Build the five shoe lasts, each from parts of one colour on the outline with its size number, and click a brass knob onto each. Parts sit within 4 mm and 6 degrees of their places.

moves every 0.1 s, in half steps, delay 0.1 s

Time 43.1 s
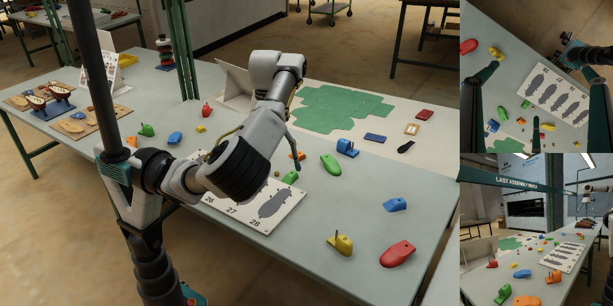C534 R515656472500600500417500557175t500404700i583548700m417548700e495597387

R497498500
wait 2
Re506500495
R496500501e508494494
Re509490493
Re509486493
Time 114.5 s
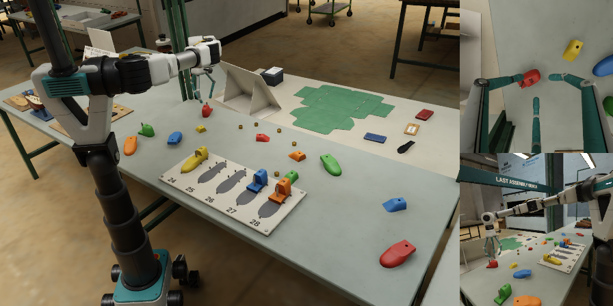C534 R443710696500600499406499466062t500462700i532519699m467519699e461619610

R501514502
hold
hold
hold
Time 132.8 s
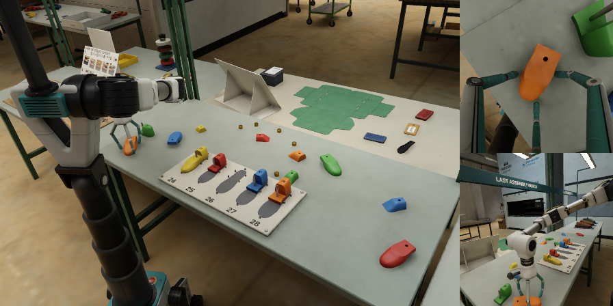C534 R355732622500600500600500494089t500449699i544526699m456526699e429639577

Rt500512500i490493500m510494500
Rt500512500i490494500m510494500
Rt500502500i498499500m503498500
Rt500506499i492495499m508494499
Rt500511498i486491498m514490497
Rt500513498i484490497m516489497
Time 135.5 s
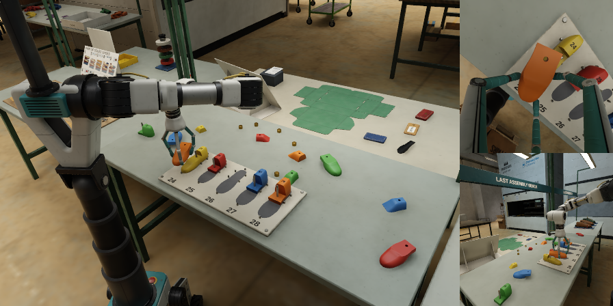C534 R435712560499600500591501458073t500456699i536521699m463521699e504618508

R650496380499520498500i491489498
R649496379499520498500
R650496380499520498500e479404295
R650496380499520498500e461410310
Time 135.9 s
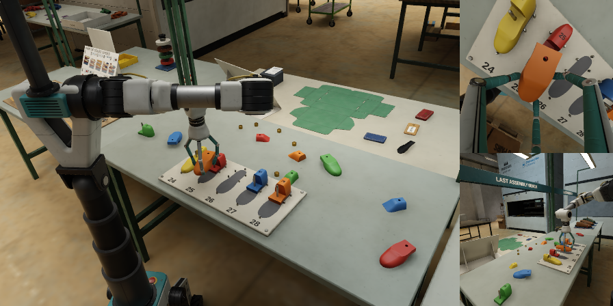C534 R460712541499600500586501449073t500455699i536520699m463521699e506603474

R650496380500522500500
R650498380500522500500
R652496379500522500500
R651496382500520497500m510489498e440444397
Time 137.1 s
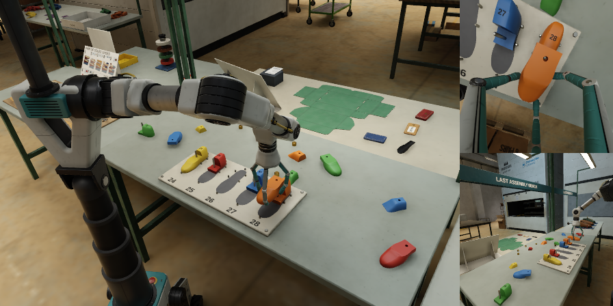C534 R516714497499600501569501428073t500455699i536520699m463521699e487584433

hold
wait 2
R497496502
hold
R497496505
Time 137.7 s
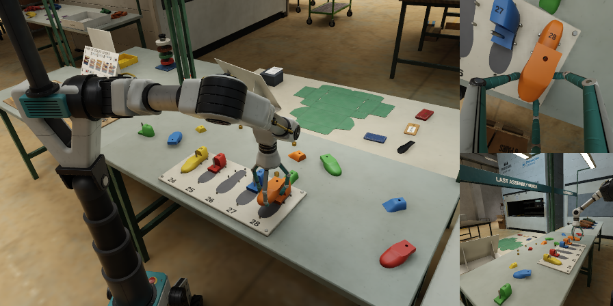C534 R516714497500600500570500428073t500455699i537520699m463520699e487584434

R497496505
R497496505
hold
hold
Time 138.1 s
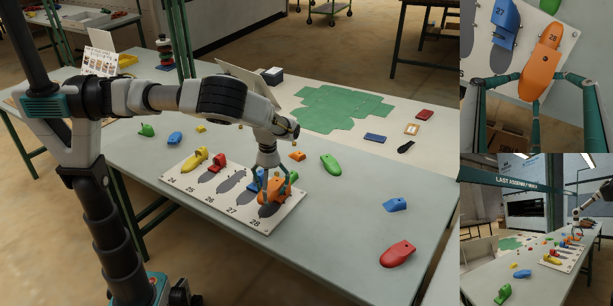C534 R516714498500600500570500428073t500455699i537520699m463520699e487584434

hold
R496498501498500501500
R496498501497502502500
R497502502
R498506501
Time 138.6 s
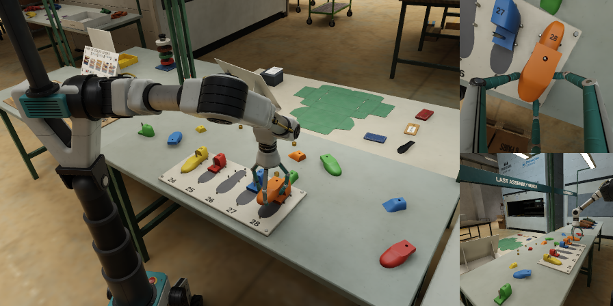C534 R516714498499600499569500428073t500455699i537520699m463520699e488584435

R498510501
R497510500
R496510501
R496510501
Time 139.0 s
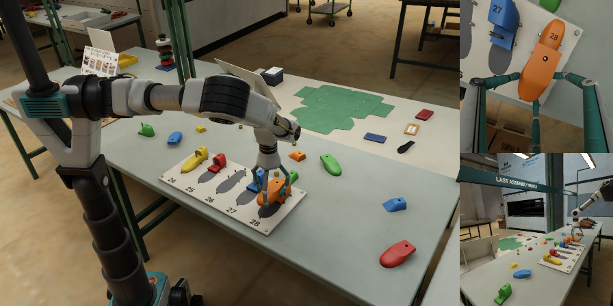C534 R516716498499600499569500428073t500455699i537520699m463520699e489585436

R496510501
R496510501
R497510500
R498510501
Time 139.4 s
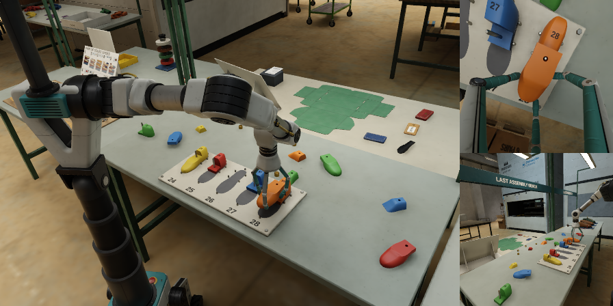C534 R516719497499600499569500427073t500455699i536520699m463520699e490586437

R498510501
R498510501
R497512500
R497512500
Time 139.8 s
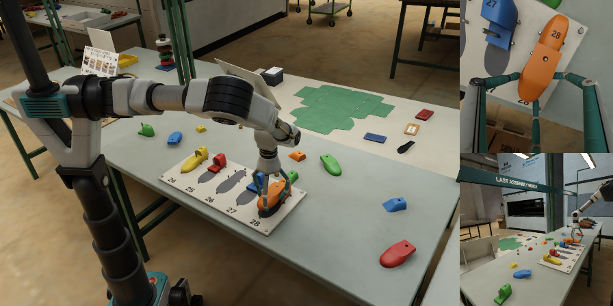C534 R516721497498600499569500428073t500455699i537520699m463520699e490587438

R497512500
R497510500
R497510500
R497510500e505516503
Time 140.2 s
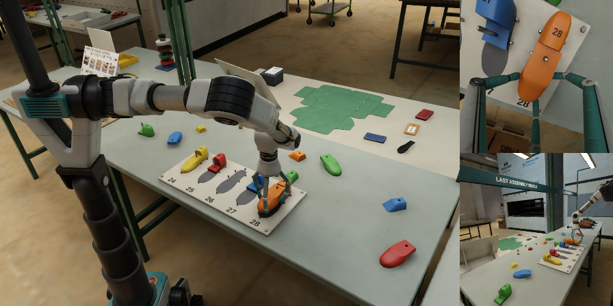C534 R516723497499600499569500428073t500455699i537520699m463520699e491587439

R497510500
R496510501
R497510502
R497510502
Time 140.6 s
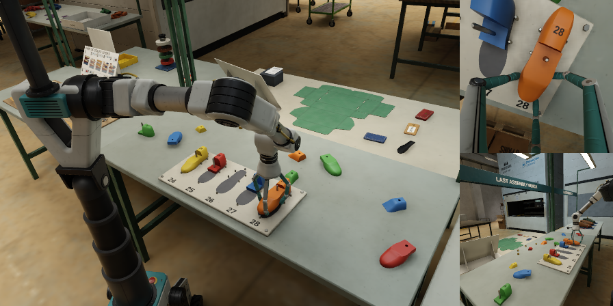C534 R516726497498600499569500428073t500455699i537520699m463520699e492589440

R498512501
R498512501502500499500
R498512501
R497510502
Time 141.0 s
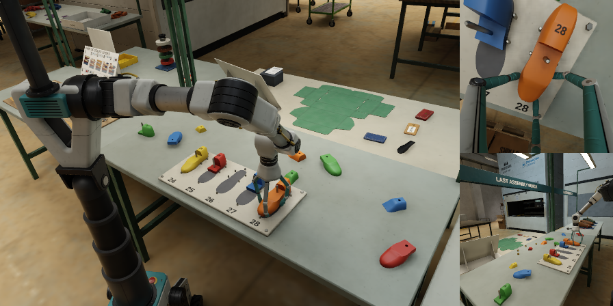C534 R516728497499600499569500428073t500455699i537520699m463520699e493590441

R496510501
R496508501
R498496501
R497496500
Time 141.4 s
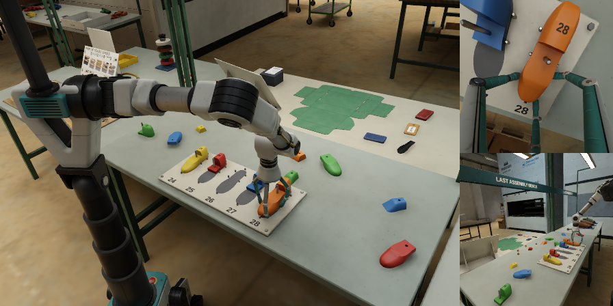C534 R516729498499600500569500428073t500455699i536520699m463520699e493590441

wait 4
Rt500513498i493490498m509490498
Rt500506499i497495499m504495499
Rt500500501i500501500m499500500
Rt500499500i501501500m499501500
Rt500499500i502501500m498501500
Rt500499499m498501500
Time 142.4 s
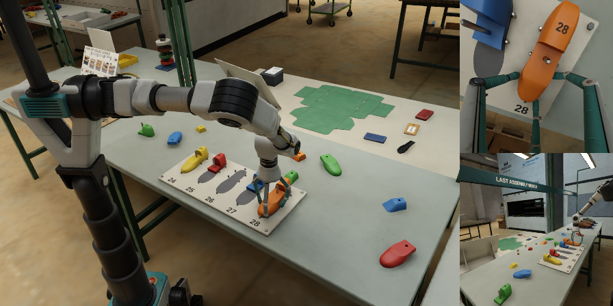C534 R516729497499600500569501428078t500452699i538521699m461521699e493590441

Rt500497500i503501500m497501500
Rt500495500i506504500m495503500
Rt500497500m496503500
Rt500500501m498503500
Rt500501500
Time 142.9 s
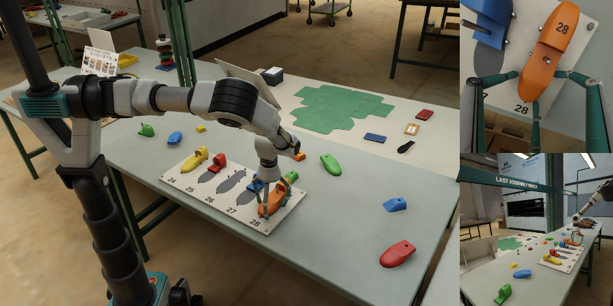C534 R516729497499600500569501428088t500449700i544525699m456525699e493590441

R497492500
R497484500
R498458501500502500500
R498430504500504500500t500501500i499500500m501500500
R504412522500514500500t500506500i494497500m504497500
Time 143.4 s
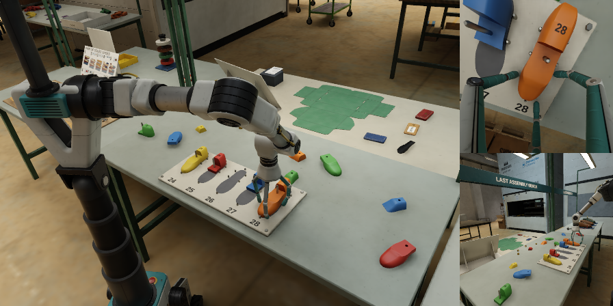C534 R516726498499600500569501427088t500449699i544525699m457525699e491588439

R512412541500530500500t500511500i495498500e493484495
R526432576500556500500t500505500i496497500m504497500e517508525
R542460612500582500500t500504500i496498500m504498500e542530564
R554480643500602500500t500502500i496498500m504498500e560550596
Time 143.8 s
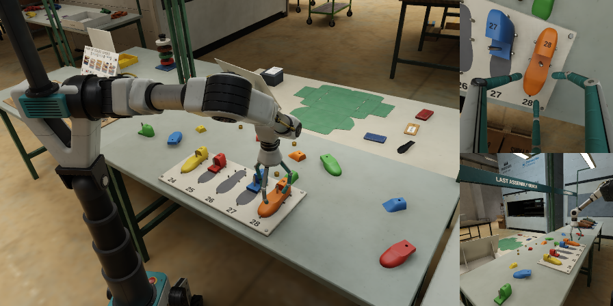C534 R519713505499600500553501415075t500457699i539522699m461522699e492587441

R561492663500616500500t500504500i496498500m504498500
R563496672499624498500t500509499i491495499m510495499
R564498673499628498500t500502500i498498500m503499500
R561498673499628498500t500497501i502501501m499501501
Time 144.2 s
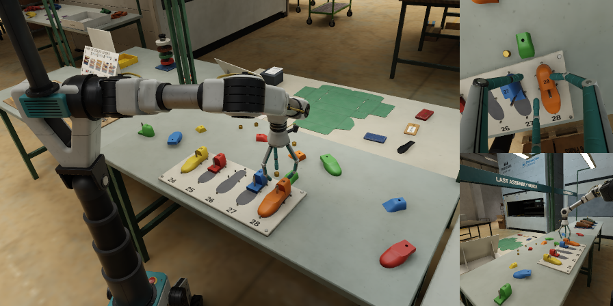C534 R530712531499600500490500400059t500465699i531518699m469518699e502596461

R561498673500628497500t500495501m496502501
R561498673500628497500
R562500670500628497500
R559510660500620497500
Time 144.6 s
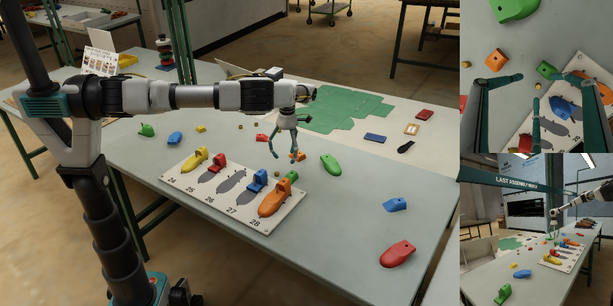C534 R541712560499600500426499432067t500460700i535520700m466520700e507608486

R551524643499608498500e477566678
R538540610499584498500
R527550573499558496500
R515546539501534494500
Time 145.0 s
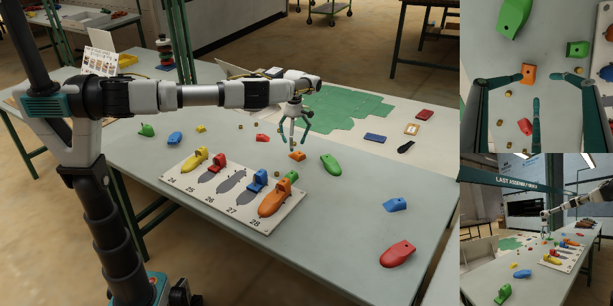C534 R550717583498600500401498484067t500460700i535520700m466520700e503618512

R507536515
hold
R499508498
hold
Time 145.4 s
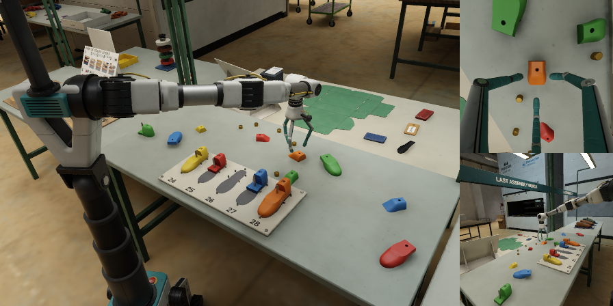C534 R551723586500600500400500494067t500460700i535520700m466520700e501621516

R496498498500500500500
hold
hold
hold
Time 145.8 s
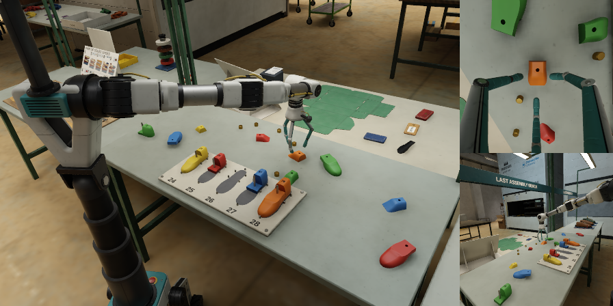C534 R552723587500600500400500494067t500460700i535520700m466520700e501621517

R495498497
R493504495
R493516495
R492528493
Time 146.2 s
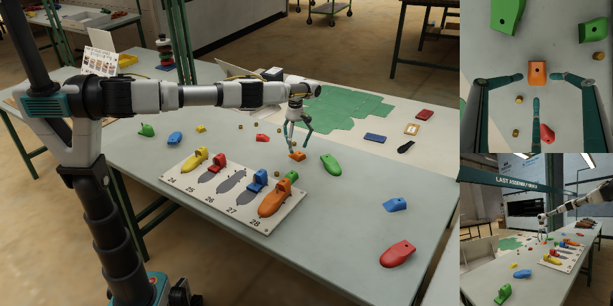C534 R551725586500600500400500494067t500460700i535520700m466520700e501622517

R493536495
R492538496
R495530497
R496520495t500503500i497498500m503498500
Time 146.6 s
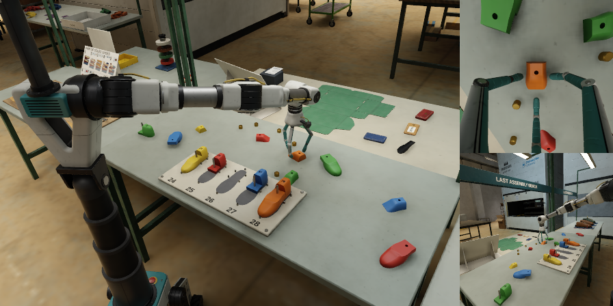C534 R551731586500600500400500494067t500460700i535520700m466520700e500625519

Rt500509500i492496500m508496500
R496500498t500502499i498499499m502499499
Rt500506498i492495498m508495498
Rt500508498i490494498m510494498
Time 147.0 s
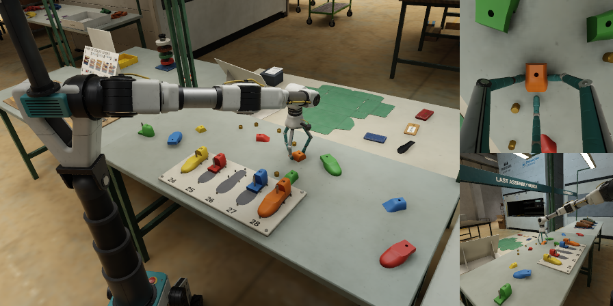C534 R551733586500600500400500494055t500466699i530517699m471517699e499626519

Rt500509499
hold
Ri494492498
R495494497
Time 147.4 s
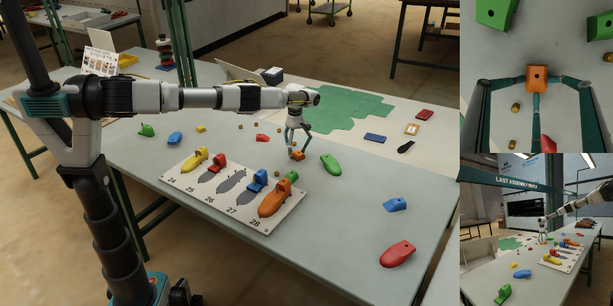C534 R551733586500600500400500494044t500469699i526518699m480511698e499626519

R495488497i495491498
R494474492500496500500
R488444479500486500500
R481412456502474499500
R468386421502450499500
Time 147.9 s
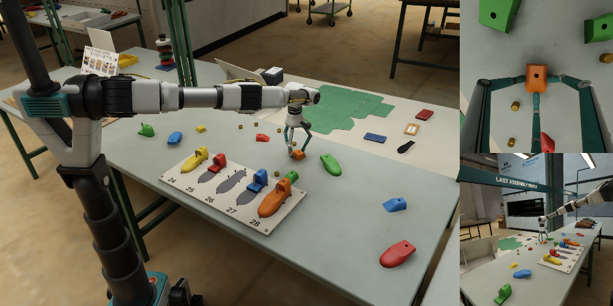C534 R550728585500600500400500490044t500469699i526517699m481511698e502621513

R454378383500428500500
R441398353498406501500
R432426332498392501500
R428458323498382501500
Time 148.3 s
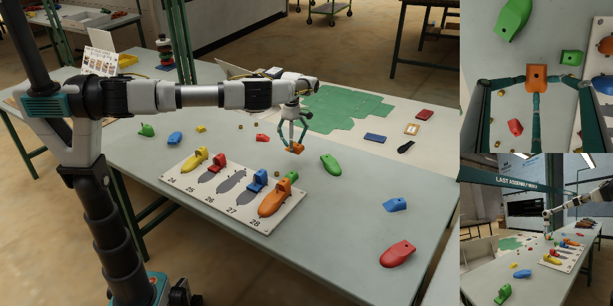C534 R544710566501600500413501451044t500469699i526517699m481511698e507607484

R427478319498380501500
R426492317498380501500e460430346
R427496319498380501500
R428498323498384501500
